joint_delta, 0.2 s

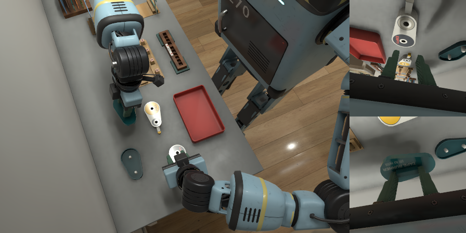R joints 91 19 -95 97 65 -82 89, 477 -46 129, 26 -3 -96, 14 99 1, 41. L joints 56 47 -62 97 96 -67 -67, 415 159 71, -12 -62 -77, 98 -19 0, 34. Torso joints 506. Base. Camera 530 330 856, -21 -34 -92, -85 53 0

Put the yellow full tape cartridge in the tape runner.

R501500501502500499501490 L527433469485468506540500 B500500500
